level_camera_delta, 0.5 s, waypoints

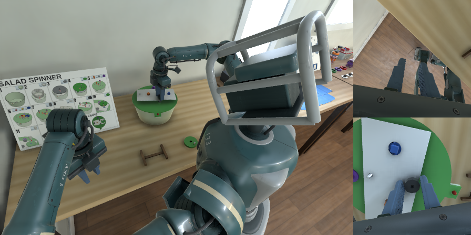R -37 537 736, 0 100 0, 57 0 -82, 29. L -205 494 270, 0 100 -1, 56 1 83, 24. Base. Camera 695, 6 68 73, 100 -9 0

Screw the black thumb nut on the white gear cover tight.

R500500500500463500502 L500500500 B500500500
